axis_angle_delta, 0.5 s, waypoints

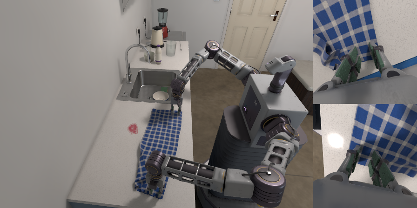R 546 -124 931, -1 -1 -100, 100 -2 -1, 34. L 620 464 931, -1 0 -100, -98 21 1, 35. Camera 566 908 1844, 9 -77 -64, -99 -11 0

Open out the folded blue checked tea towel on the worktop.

right position: 0.3 -0.1 -0.1; rotation: -0.81 0.58 -0.01 0.1; gripper: 2.3
left position: 0.2 0.0 -0.2; rotation: -0.51 0.85 -0.11 0.1; gripper: 2.1
